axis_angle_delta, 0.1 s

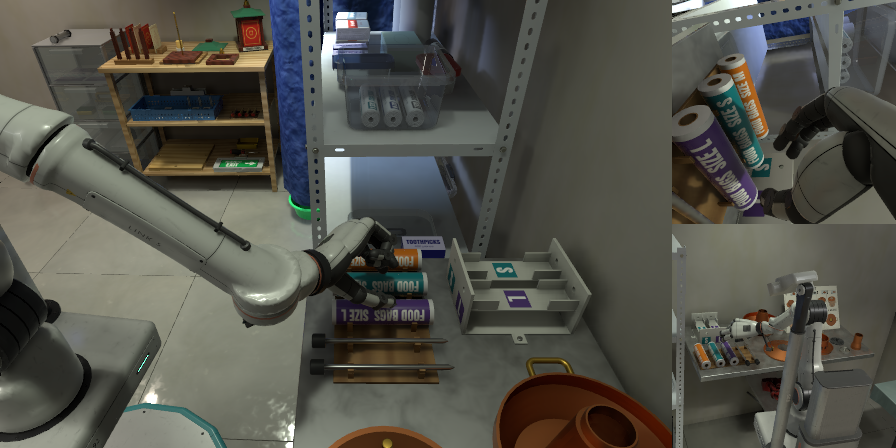R 640 220 109, 70 24 -67, -11 97 23, 54, tips 21 29 177, 34 104 178, 9 104 178, -14 57 94, -31 56 85. Base. Camera 640 -356 653, -12 80 -59, 99 14 -1

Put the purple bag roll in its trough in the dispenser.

position: 0.2 -0.3 -0.3; rotation: -0.01 -0.34 0.94 0.9; gripper: 5.4; thumb: 0.0 0.0 0.0; index: 0.0 0.0 0.0; middle: 0.0 -0.1 0.0; ring: -0.1 0.0 0.0; little: 0.0 0.0 0.0
base: 0.0 0.0 0.0
